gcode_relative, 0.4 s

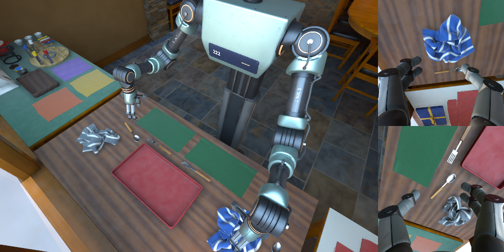R 418 -359 982, 0 0 -100, 85 53 0, 81, tips 0 -51 145, 12 47 147, -12 47 147. L 576 371 1009, 0 0 -100, -98 21 0, 79, tips 0 49 146, 12 -46 147, -12 -46 147. Base. Camera 779 292 1724, -49 -39 -78, -62 78 0

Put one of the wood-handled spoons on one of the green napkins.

T1 G91 G1 X7.6 Y-17.5 Z5.0 A0.0 B0.2 C-9.2 S69.0
T1 M100 (thumb) 0.0 4.4 0.0
T1 M100 (index) 0.0 -4.8 0.0
T1 M100 (middle) 0.0 -4.8 0.0
T2 G91 G1 X-1.8 Y33.3 Z-0.2 A-0.1 B-0.3 C-16.2 S68.6
T2 M100 (thumb) 0.0 -2.2 0.0
T2 M100 (index) 0.0 5.1 -0.2
T2 M100 (middle) 0.0 5.1 -0.2
